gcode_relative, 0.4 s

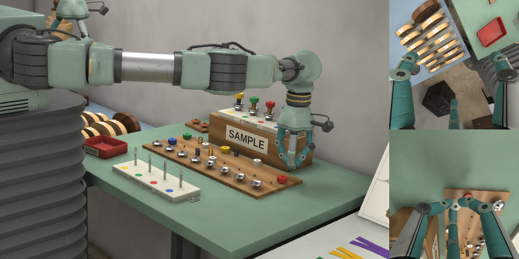R 611 -426 58, 0 0 -100, -89 45 0, 12, tips 0 -12 146, 14 9 146, -13 5 145. L 383 231 260, 0 0 -100, 0 -100 0, 142, tips 0 82 147, 71 -41 147, -71 -41 147. Base. Camera -494 -1268 559, 64 70 -30, 75 -66 4

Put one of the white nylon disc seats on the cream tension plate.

T1 G91 G1 X-77.2 Y34.2 Z26.2 A0.1 B0.2 C-9.7 S0.4
T1 M100 (middle) 0.4 1.2 0.1
T2 G91 G1 X-0.4 Y0.0 Z0.2
